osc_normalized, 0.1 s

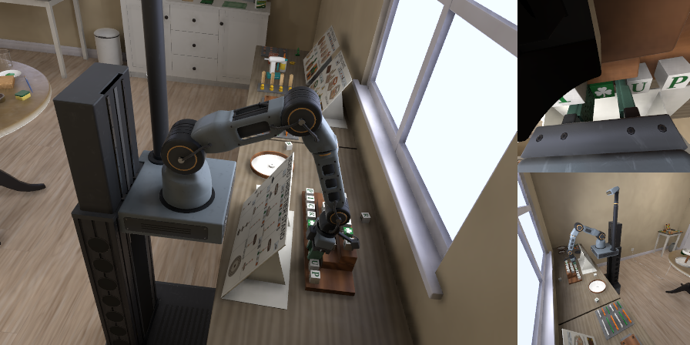R 463 5 48, -18 0 -98, 1 -100 0, 32. Base. Camera 257 -831 959, 0 80 -60, 99 7 10

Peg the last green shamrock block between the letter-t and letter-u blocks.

[0.018, -0.003, 0.096, 0.001, 0.003, 0.001, -0.54, 0.000, 0.000, 0.000]
